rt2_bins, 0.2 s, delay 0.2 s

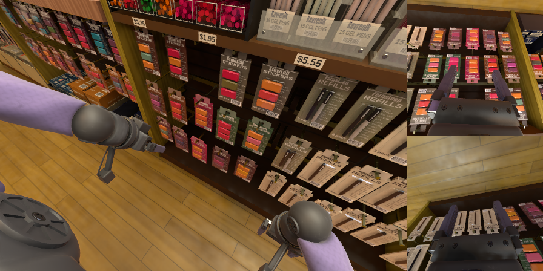R 374 -45 444, 0 0 -100, 0 100 0, 68. L 349 338 579, 53 9 -85, -4 100 8, 68. Camera 200 48 935, 53 40 -75, 59 -80 0

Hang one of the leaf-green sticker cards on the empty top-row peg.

0 128 126 128 128 128 128 0 139 127 133 125 103 128 0
